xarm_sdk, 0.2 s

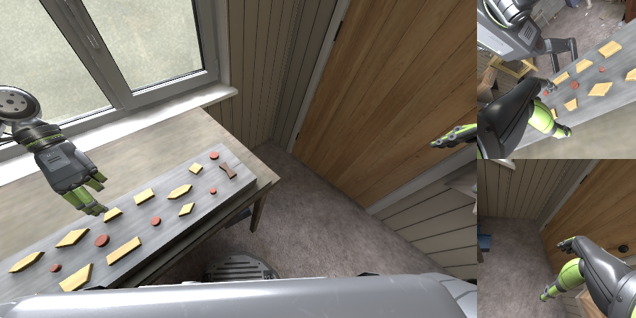R 277 -470 250, 1 0 -100, 99 -16 1, 96, tips 15 -12 123, 21 106 124, 4 106 125, -13 107 122, -28 104 102. L 293 360 144, 1 1 -100, 76 65 2, 91, tips 15 3 124, 23 -101 124, 6 -105 124, -10 -40 66, -21 -39 59. Base. Head -2 51. Camera 95 -3 515, 63 -3 -78, -4 -100 0
right.set_servo_cartesian([277.3, -470.2, 250.0, 179.5, -0.2, 80.6])
right.set_gripper_position(850)
right.move_thumb(14.9, -12.1, 123.1)
right.move_index(21.1, 105.7, 124.2)
right.move_middle(4.0, 106.3, 125.3)
right.move_ring(-12.5, 106.7, 121.6)
right.move_little(-28.1, 104.4, 102.2)
left.set_servo_cartesian([292.7, 360.2, 143.9, 179.1, 0.2, 130.4])
left.set_gripper_position(803)
left.move_thumb(14.8, 2.8, 124.2)
left.move_index(23.2, -100.6, 124.5)
left.move_middle(5.9, -105.1, 124.3)
left.move_ring(-10.1, -40.1, 65.9)
left.move_little(-21.3, -38.6, 59.3)
base.move(0.0, 0.0, 0.0)
head.move(-2.3, 51.2)

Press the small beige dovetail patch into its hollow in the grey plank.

right.set_servo_cartesian([277.7, -470.0, 250.5, 179.5, -0.2, 80.6])
left.set_servo_cartesian([297.6, 351.5, 170.6, 179.9, 0.0, 130.5])
left.set_gripper_position(753)
left.move_thumb(14.9, 3.0, 124.2)
left.move_index(24.2, -96.6, 125.5)
left.move_middle(5.9, -97.1, 125.4)
left.move_ring(-10.1, -40.2, 66.1)
left.move_little(-20.5, -38.8, 59.0)
base.move(-0.1, 0.0, 0.0)
